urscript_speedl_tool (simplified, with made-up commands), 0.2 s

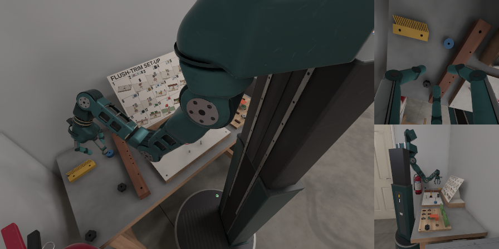R -403 577 424, 0 100 0, 88 0 47, 52, tips 0 -34 152, 30 17 152, -30 17 152. Base. Camera 709, -3 72 69, 100 5 0

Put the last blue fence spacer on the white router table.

speedl(in_tool([-0.002, -0.002, 0.001, 0.00, 0.00, 0.00]), a=5)
rq_move(166)
set_thumb([0.000, 0.000, 0.000])
set_index([0.000, 0.000, 0.000])
set_middle([0.000, 0.000, 0.000])
set_base([0.058, 0.000, -0.05])
